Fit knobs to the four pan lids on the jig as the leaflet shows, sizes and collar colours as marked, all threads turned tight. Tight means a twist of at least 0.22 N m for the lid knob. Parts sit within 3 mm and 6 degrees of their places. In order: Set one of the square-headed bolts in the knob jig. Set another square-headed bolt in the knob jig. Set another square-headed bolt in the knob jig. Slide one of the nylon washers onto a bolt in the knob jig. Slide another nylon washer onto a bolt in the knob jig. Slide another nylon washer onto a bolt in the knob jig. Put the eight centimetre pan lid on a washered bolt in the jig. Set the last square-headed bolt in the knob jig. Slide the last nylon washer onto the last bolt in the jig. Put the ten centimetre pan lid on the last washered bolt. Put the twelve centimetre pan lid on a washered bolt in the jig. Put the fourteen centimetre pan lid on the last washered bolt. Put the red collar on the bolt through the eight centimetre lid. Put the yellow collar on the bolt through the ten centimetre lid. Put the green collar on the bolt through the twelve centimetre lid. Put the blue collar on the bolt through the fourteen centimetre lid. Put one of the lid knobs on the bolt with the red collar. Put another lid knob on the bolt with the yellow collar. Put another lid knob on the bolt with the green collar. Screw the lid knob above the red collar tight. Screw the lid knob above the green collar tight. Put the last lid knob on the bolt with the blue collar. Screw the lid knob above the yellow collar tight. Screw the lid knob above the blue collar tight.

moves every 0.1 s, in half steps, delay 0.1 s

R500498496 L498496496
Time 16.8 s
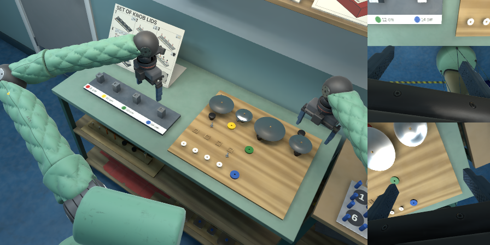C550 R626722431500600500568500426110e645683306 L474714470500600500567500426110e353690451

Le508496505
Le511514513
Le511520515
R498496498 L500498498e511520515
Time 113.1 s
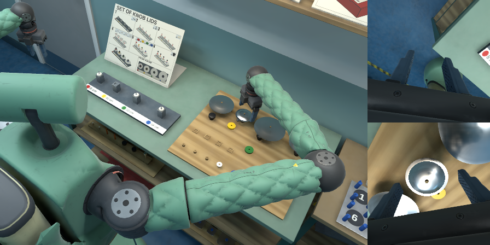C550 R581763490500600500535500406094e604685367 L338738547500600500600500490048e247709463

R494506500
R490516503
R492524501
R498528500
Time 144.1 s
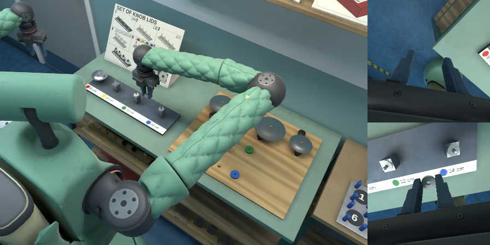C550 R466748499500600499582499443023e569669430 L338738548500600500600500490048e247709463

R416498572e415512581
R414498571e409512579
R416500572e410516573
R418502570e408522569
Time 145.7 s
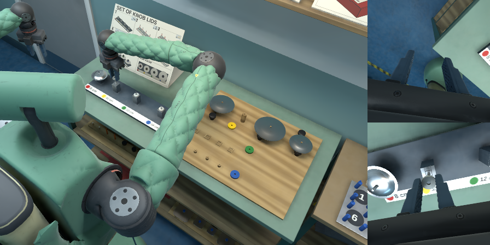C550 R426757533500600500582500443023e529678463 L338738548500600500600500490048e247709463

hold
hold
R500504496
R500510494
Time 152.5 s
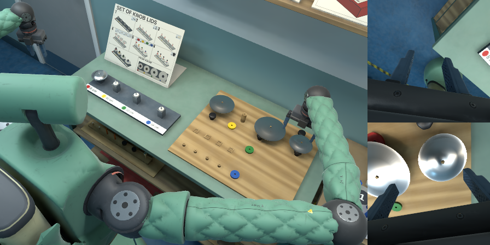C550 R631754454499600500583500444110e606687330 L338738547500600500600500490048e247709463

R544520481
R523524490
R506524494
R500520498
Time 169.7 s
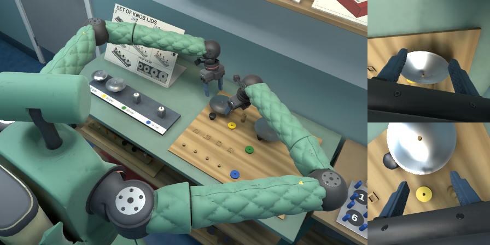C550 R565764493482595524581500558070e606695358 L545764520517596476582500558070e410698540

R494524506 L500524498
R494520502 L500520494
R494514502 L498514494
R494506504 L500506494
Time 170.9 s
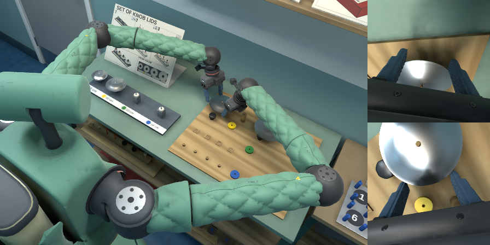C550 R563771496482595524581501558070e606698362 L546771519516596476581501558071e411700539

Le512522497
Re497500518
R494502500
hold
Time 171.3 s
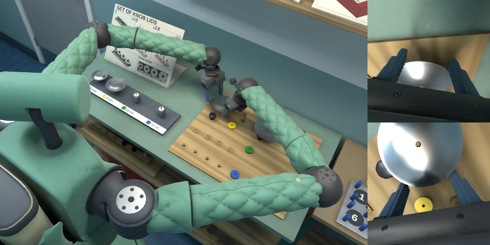C550 R563771496482595524581501559070e606699362 L547771518516596476581501558070e412701539

hold
R494490502 L498490496
R494484504 L498484496
R496482504 L500482496
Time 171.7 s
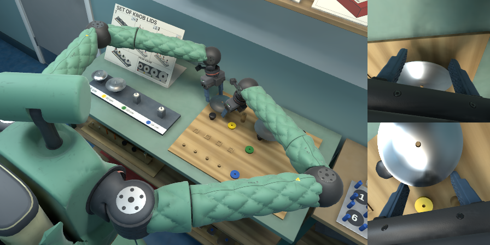C550 R563771496482595524581500558070e606698362 L547770519516596476582501558070e412700539

R496480502 L500482496
R496468502e497488516 L500470496
R492456503 L496456496
R480448504500498500500 L482448497498498498500
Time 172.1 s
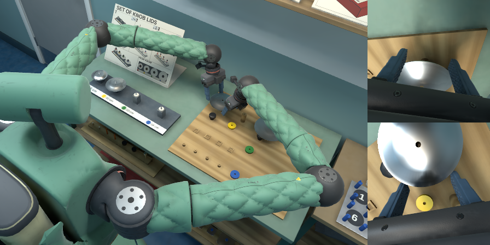C550 R563767496482595524581501558070e606696362 L547767519516596476581501558071e411699539

R461448505500496500500 L462448495498496498500e471482508
R433456509500494500500 L434456499500492498500e449484514
R413466511502492500500 L410464501500492500500e428486516
R401478512500490500500 L398478500498492500500e412496517
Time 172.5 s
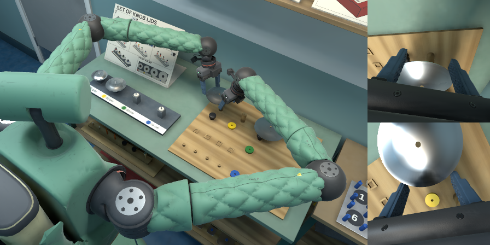C550 R556757497482596523580501560070e605691365 L539757519518596477579500561071e403693542

R399484512500490500500 L396484500498490500500e409500515
R397486514502490500500 L394488502498490500500e403504512
R399494512502490500500 L398494500498492500500e411504507
R397494512500490500500 L396494500498492500500
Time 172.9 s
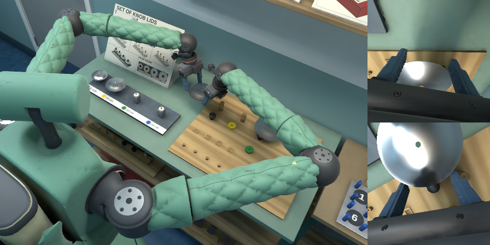C550 R536754499481596522575500566070e603689374 L518754520519596478575500566071e381691545

R395496512500490502500 L394496500498492500500
R395496512500490502500 L392496499500490500500
R395498512500490502500e472504578 L394496500500490500500
R397498512502490500500e468498580 L396496500498492500500
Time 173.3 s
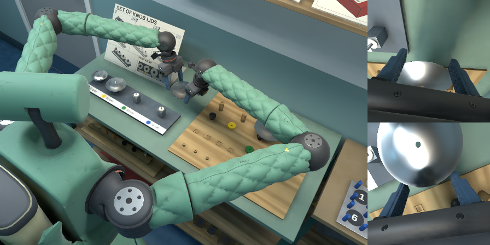C550 R515754501479596520571500571070e599688387 L496754521521596480570500571071e358691544

R397498510502490500500e468500576 L396498500498492500500
R399496510502490502500e464506577 L398498498500492500500
R401498510500490502500e462508577 L400500498500492500500
R401500510500490502500e458508579 L400500498500490500500
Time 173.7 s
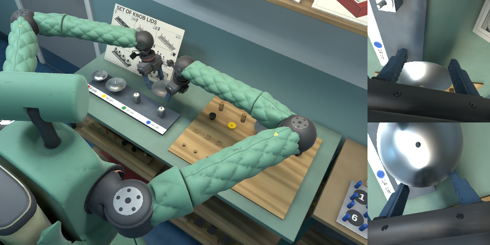C550 R494754504478596519566500575070e592687402 L473754521523596481565500576071e335692540

R401502510502490502500e456510577 L400502498498490502500
R405504510502490502500e454510575 L404504498498492502500
R415508507500490500500 L416508497500492500500
R435514505500492500500 L436514497500494500500
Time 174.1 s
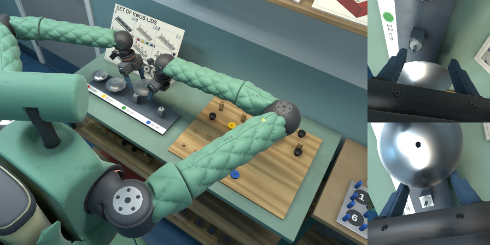C550 R474755506477596518560500580070e583686417 L452755522523596482560500580071e313694532

R456518504502494502500 L456516496500496500500
R476518502 L480514494e487504493
R492512499 L496510496500498500500
R498510500 L502512494
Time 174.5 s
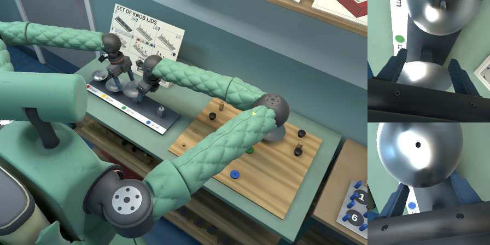C550 R464759507476596516557500582070e578688424 L441758522524596483557500582071e303696527

R496518498 L500518494
R496514500 L502514496
R498510500 L502510496
R498506500 L502506496
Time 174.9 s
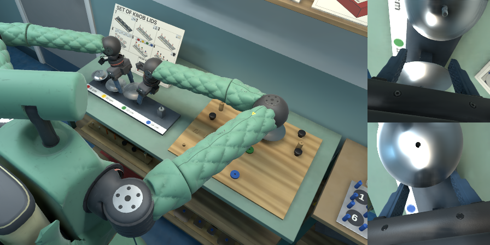C550 R464762507476596516557500582070e578690425 L441762522524596483556500583071e303697527

R498504498 L502504494
R498502498 L502502494
L502502496
R498500500 L502500496
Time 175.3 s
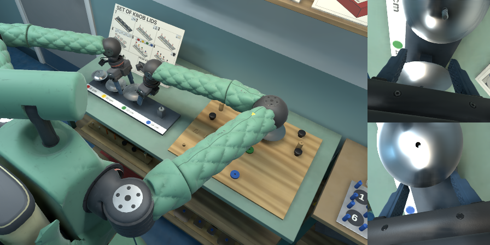C550 R464764507476596517557500582070e578691425 L441764522524596484556500583071e303697527

hold
hold
hold
R500496498 L504496494
hold
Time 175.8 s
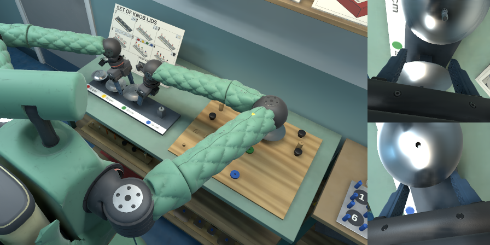C550 R464764507476596517557500582070e578691425 L441764522524596484556500583071e303697527

R500500498 L504500494
R498504498 L504502494
R498504498 L502504494
R498504500 L502504496
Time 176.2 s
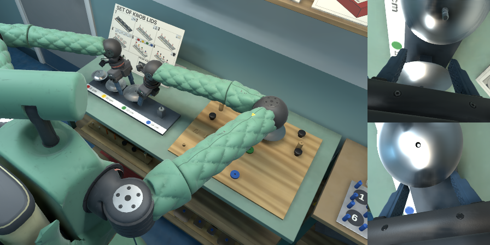C550 R464765507476596517557500582070e578692425 L441765522524596484556500583071e303698527

R498506500 L502506496
R498508498 L502506494
R498510498 L502508494
R498512498 L502512496
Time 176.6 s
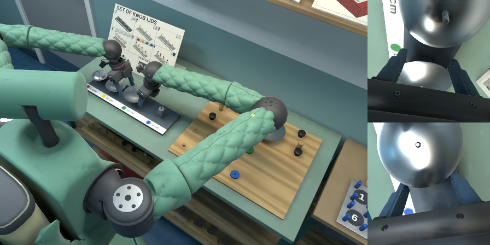C550 R464767507476596517557500582070e578693425 L441767522524596484556500583071e303698527

R498514500 L502514496
R498512500 L502512496
hold
R498500498
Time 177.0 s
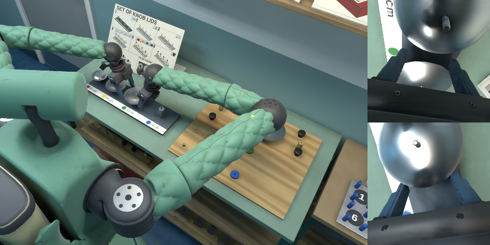C550 R464770507476596516557500582070e578695425 L441770522524596484556500583071e303699527

L502496494
hold
hold
R502496496 L498498500
R506496494 L494496504
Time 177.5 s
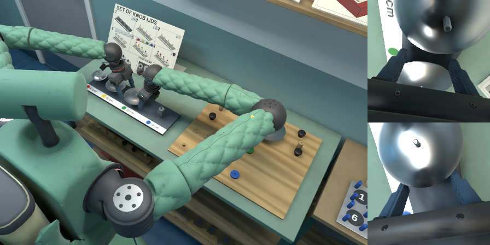C550 R464770507476596517557500582070e578695425 L441770522524596484556500583071e303699527

R509496493 L492496503
R509496491 L492496503
R507496493
hold
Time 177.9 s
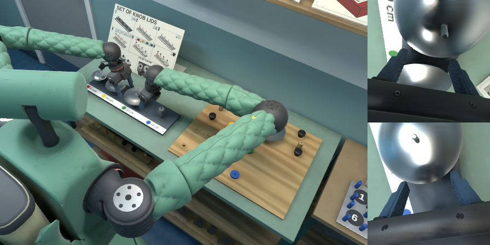C550 R465770506475595517557500582070e580695424 L440770523524596483556500583070e302700526

hold
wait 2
R502498496 L502496496
R504498494
L502496496
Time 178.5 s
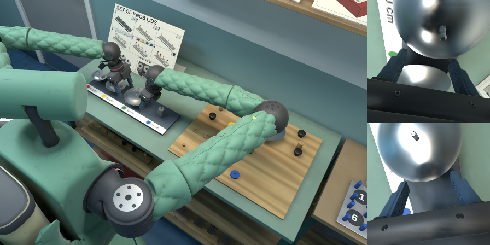C550 R466770505475595517557500582070e580695423 L440770523524596483556500583070e302700526

hold
hold
hold
R500480498 L500482496
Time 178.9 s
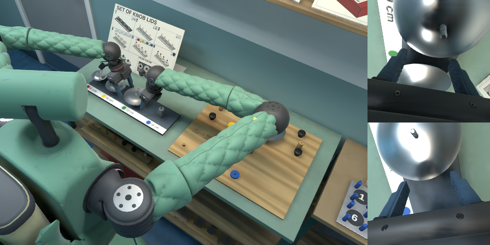C550 R466770505475595517557500582070e580695423 L440770523524596483556500583070e302700526

R500462498e496480504 L500462496
R500442498 L500442498
R502434494e498488500 L502436496e508478505
R521444486e512478481 L523444488500502500500
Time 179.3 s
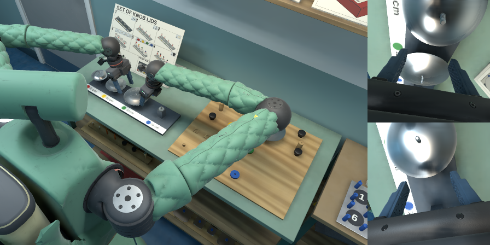C550 R466761505475595517557500582070e580691422 L440761523524596483556500583070e301698526

R546464476 L546462478
R573480464500502500500 L571478468500504500500e575492540
R590484455500504500500 L589482461500504500500e597482546
R596490448500504500500 L596490456500504500500
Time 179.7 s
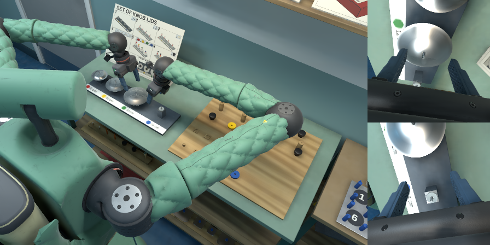C550 R478754500476595517558500582070e586686413 L451754519524596483558500581070e310695531

R601494444498504500500 L598494452500504500500
R598488448500504500500e542502403 L598490454500504500500
R598496448500506500500e538506401 L600496454500504500500
R599498446500508500500e534512398 L602496456500508498500
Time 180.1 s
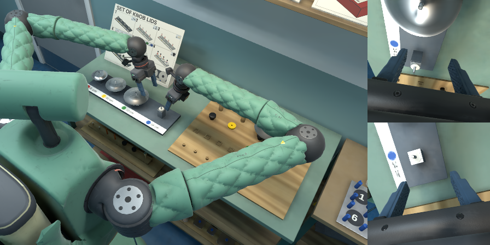C550 R499753489476595518560500580070e597687391 L472753509523596482560501580070e332692539

R599500444500510500500e530516396 L604498456500510498500
R599498444500512500500e524510396 L604498456500510500500
R599498444500512500500e518510397 L604496456500512500500
R598498448500510500500 L602496460500510498500
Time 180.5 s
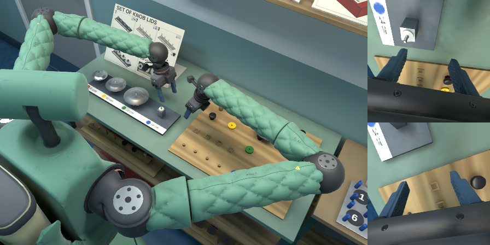C550 R520754478477595520566500575070e604688367 L495754500521596480566501575070e358691545

R596496452498508498500 L599496464500508498500e616502499
R602496454498506498500 L603498464500506498500e621498494
R600498460500504500500 L601496468502506498500
R603498466500504500500 L603498472
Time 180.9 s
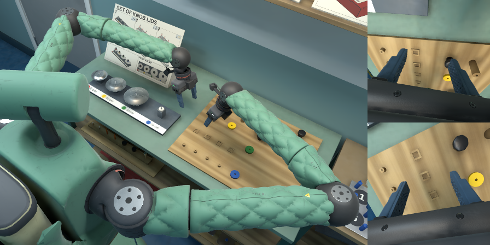C550 R542753468479595521570500571070e607690345 L517753493521596479570501571070e383690545

R605496472e499510442 L602496478
R606496478500498498500e498506454 L600496482500498500500
R610496483e497508464 L604496484500496498500
R609498487500496498500e498510478 L601500486500496498500
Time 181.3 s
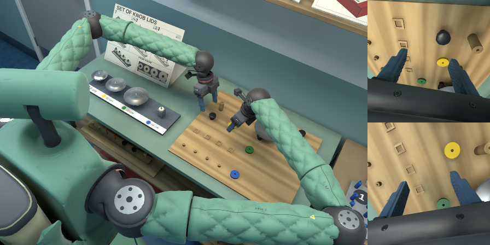C550 R566753462479595521570500571070e606692329 L540753488520596479571501571070e406689541

R609496491e497506488 L601498490500496498500
R609496493500500500500e499502492 L605496494500498498500
R605498490500504500500 L604500498500502498500
R609498491 L608496499500504498500e609512445
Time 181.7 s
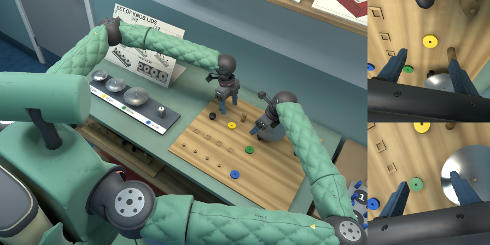C550 R590754460478595521570501572070e606693323 L563754487521596479570501572070e427692533

R603506488498504498500 L603504496500504500500
R595506490500504498500 L596504498502504498500
R583510491500504498500 L584510499502504498500
R561516495500504498500 L560518501
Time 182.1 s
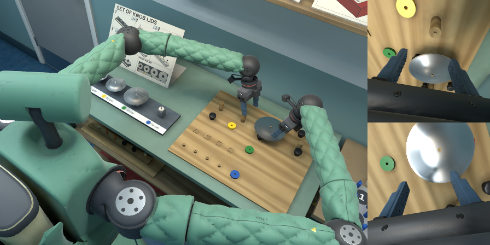C550 R612756458478595521572501570070e605694321 L585755486520596478572501569070e447694522

R538520497 L540524501500502498500
R518524499e503504518 L518524503
R502522500e503506516 L502522500
R496516500e503510516 L496518500
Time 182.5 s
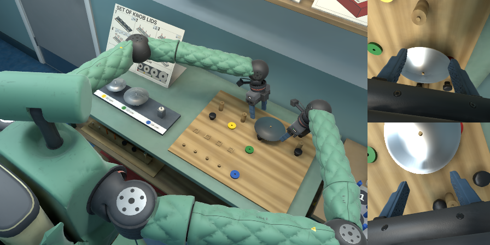C550 R620761458479595522573500569070e606696322 L593760486520596478573501568070e456698516

R496512498500502500500 L496514500
R498504498 L498506500
hold
hold
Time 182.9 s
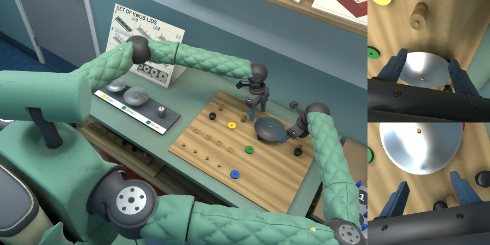C550 R620764457479595522573500568070e606697322 L593763486520596478573500568070e456700516

hold
R498496500
hold
R496496502 L494496502
R494496504
hold
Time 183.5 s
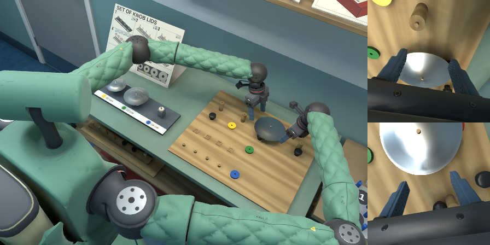C550 R620764458479595522573500568070e606697322 L593763487520596478573500568070e456700516

hold
hold
R498504500 L498508498
R498514500 L500518498
R498520502 L502524496
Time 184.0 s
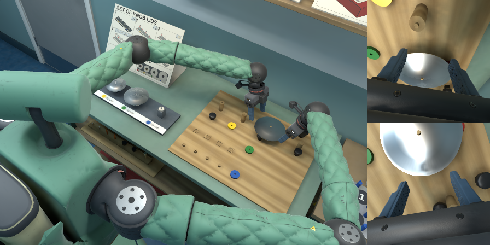C550 R619764458479595522573500568070e606697322 L593764486520596478573500568070e456701516

R496522504 L502522496e522520482
R494518504 L500520498
R494514502 L498514498
R494506502 L498508494
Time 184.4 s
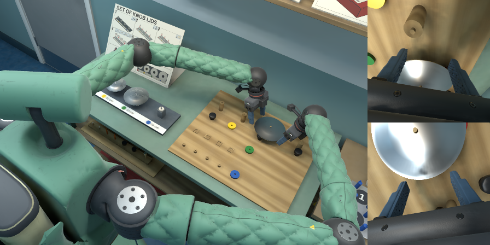C550 R619769459479595522573500568070e606698323 L594769486520596478573500568070e457703515

R492502503 L501500492
R492498503 L502498494
R494496504 L502496496
R496496504 L500496496
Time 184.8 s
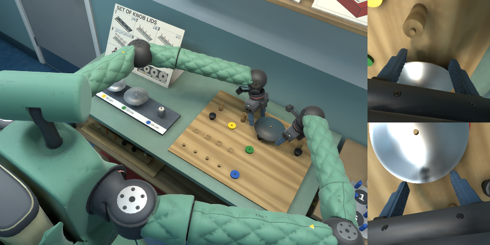C550 R618771460479595522573500568070e606699324 L594771485520596478573500568070e458704514

R496496504 L500496496
hold
hold
R494490502 L498490494
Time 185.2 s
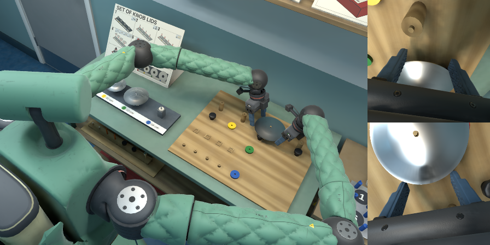C550 R618771460480596521573500568070e606699324 L595771485520596478573500568070e458704514

R494484502 L498484496
R494480502 L498482496
R494480502 L498480496
R494468502e501492514 L498468496
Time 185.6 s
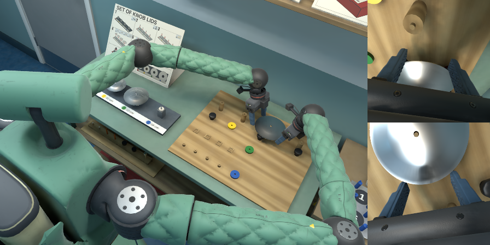C550 R618769460480596521573500568070e606698324 L595769485520596478573500568070e458703514

R492454501e501486512 L496454496
R480446502500498500500 L482446495e502480500
R461446505 L464446497500498498500
R431452509502496500500 L434454499
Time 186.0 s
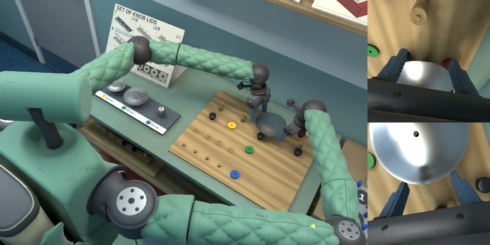C550 R617762460480596521573500568070e606695324 L594762485520596479573500568070e456699515

R409464509 L410466501498496500500
R397474510500496500500 L398474500498496500500e432494547
R395482510500496502500 L398482500e426492544
R395488510500496502500 L396490500498498500500e429496540
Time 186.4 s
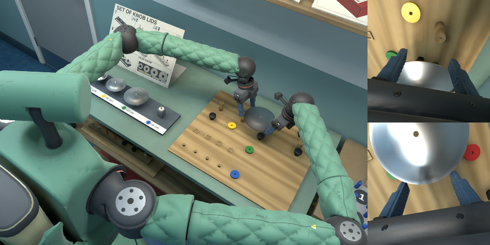C550 R601755461480596521571500570070e606693323 L577755485521596479571500571070e441693526

R395492508502496502500 L396494500498496500500e425500538
R393494509502496502500 L396494502
R393496509e505498537 L396496502
R391496509e503494542 L395496506
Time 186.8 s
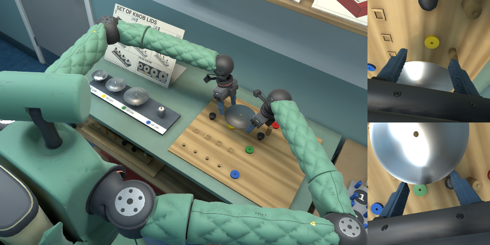C550 R580754462479596521570500571070e606693326 L555754486522595480569500572071e422691535

R393494509500500500500e505496543 L399496506500502502500
R393498511500502500500e504502550 L399500510500504502500
R392494517e503492562 L399492514
R392498519 L399500514
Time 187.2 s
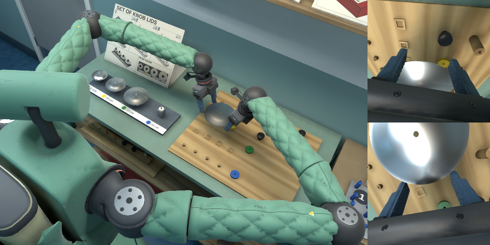C550 R558753465480596521571500571070e607691333 L534753488521596480570500572071e403689541

R396494524500496502500 L398496516498500500500
R396494526 L398496518498498500500
R397496528502494502500e497494588 L398498520500496500500e403506506
R399498532502492502500e492492594 L400498522500494500500e399500504
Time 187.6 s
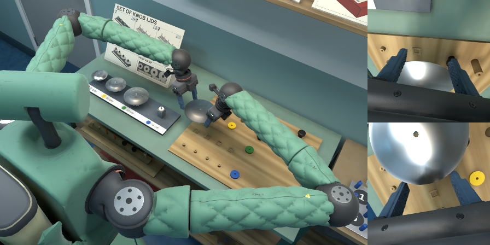C550 R537754469480596520570500572070e607690347 L512754492521596480569500572071e381691545

R399498536500492502500e490498602 L398498524500494500500
R401500536500492502500e484502605 L400500524498492500500
R403500536502490502500e480498603 L400502524498492500500
R409506535502488500500 L406506521500492500500
